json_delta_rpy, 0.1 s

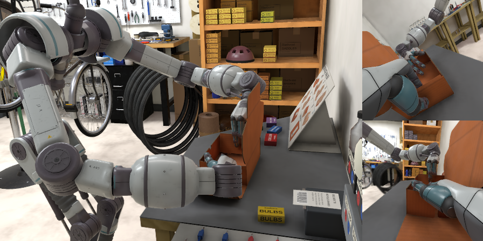R 670 -115 0, -47 41 -79, 21 91 35, 17, tips 89 108 107, 41 141 146, 8 150 154. L 701 122 55, 0 -21 -98, 1 98 -21, 2, tips 22 -43 152, 24 -76 154, 9 -54 84. Base. Camera 993 -1142 591, -36 87 -32, 93 37 -6

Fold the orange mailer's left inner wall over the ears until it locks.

{"right": {"grip": 0.16}, "left": {"grip": 0.00}}
